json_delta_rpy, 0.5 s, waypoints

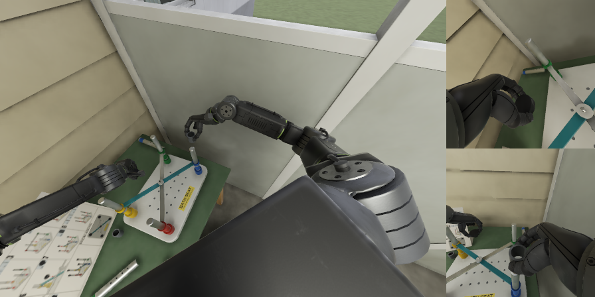R 518 -110 364, -18 59 -78, 96 29 0, 27, tips 12 16 104, 20 55 105, 5 57 105, -8 36 47, -18 35 43. L 538 160 254, 6 6 -100, -99 9 -5, 32, tips 14 -16 104, 20 -61 105, 5 -61 105, -9 -36 47, -18 -35 43. Base. Camera 117 -35 833, 49 -28 -82, -49 -87 0

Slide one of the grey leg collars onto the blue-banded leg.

{"right": {"position": {"x": 0.2, "y": 0.4, "z": 0.9}, "grip": 0.14, "thumb": {"thumb_x": 1.4, "thumb_y": 14.5, "thumb_z": -3.0}, "index": {"index_x": -0.8, "index_y": -5.7, "index_z": -1.3}, "middle": {"middle_x": -0.4, "middle_y": -7.7, "middle_z": -3.3}, "ring": {"ring_x": -0.1, "ring_y": 0.1, "ring_z": -0.3}, "little": {"little_x": 0.5, "little_y": -0.8, "little_z": 0.6}}, "left": {"position": {"x": -43.6, "y": -69.5, "z": -40.0}, "rotation": {"roll": -2.9, "pitch": 3.3, "yaw": 1.2}, "grip": 0.22, "thumb": {"thumb_x": 3.2, "thumb_y": -30.2, "thumb_z": -10.1}, "index": {"index_x": -2.4, "index_y": 14.8, "index_z": -4.1}, "middle": {"middle_x": -0.3, "middle_y": 14.2, "middle_z": -5.4}, "ring": {"ring_x": -0.3, "ring_y": 0.6, "ring_z": -0.3}, "little": {"little_x": 0.3, "little_y": 0.0, "little_z": -0.1}}, "base": {"forward": 0.2, "left": -0.4, "turn_left": 0.0}}
